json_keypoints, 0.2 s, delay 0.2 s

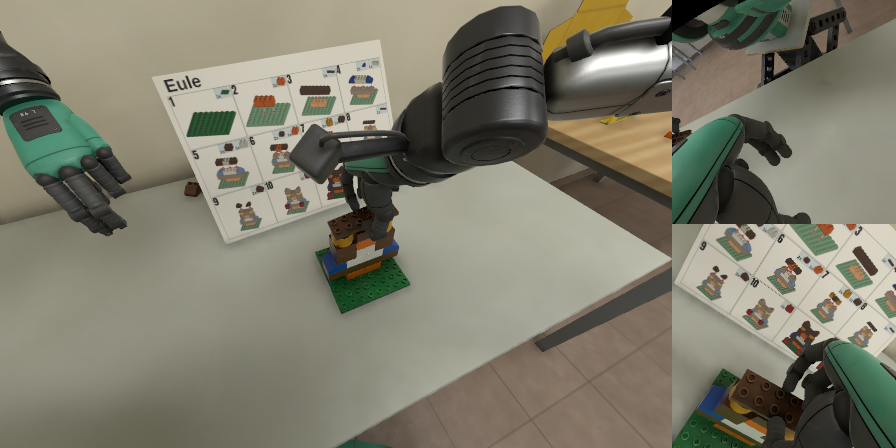R 459 16 130, -3 2 -100, 87 49 -1, 16, tips 20 25 108, 20 66 108, 6 45 62, -10 43 56, -21 41 51. L 420 379 153, 1 -1 -100, 64 77 0, 56, tips 15 -11 124, 24 -82 125, 6 -82 125, -10 -40 66, -22 -39 60. Base. Head 8 30. Camera 221 13 383, 66 12 -74, 13 -99 -4
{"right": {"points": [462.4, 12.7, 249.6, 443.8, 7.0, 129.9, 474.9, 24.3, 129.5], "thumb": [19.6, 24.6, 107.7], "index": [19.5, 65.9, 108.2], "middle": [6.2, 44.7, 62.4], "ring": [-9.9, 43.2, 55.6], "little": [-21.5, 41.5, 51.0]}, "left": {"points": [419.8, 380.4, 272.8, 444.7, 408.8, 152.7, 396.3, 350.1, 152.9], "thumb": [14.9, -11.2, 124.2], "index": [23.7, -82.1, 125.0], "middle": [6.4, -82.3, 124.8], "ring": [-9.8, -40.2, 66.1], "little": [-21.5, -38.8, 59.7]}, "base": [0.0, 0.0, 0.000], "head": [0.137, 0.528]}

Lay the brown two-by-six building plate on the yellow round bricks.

{"right": {"points": [467.5, 9.8, 241.9, 452.3, 9.0, 122.4, 470.4, 18.8, 121.8], "thumb": [20.5, 46.8, 96.6], "index": [21.4, 45.5, 96.5], "middle": [6.2, 44.7, 62.3], "ring": [-10.0, 43.5, 55.3], "little": [-20.8, 41.3, 51.1]}, "left": {"points": [420.1, 380.3, 272.8, 444.9, 408.7, 152.7, 396.5, 350.0, 152.9], "thumb": [15.0, -11.9, 124.2], "index": [23.7, -82.3, 125.0], "middle": [6.4, -82.0, 124.8], "ring": [-9.9, -40.4, 65.5], "little": [-21.4, -38.8, 59.8]}, "base": [0.0, -0.1, 0.000], "head": [0.136, 0.528]}
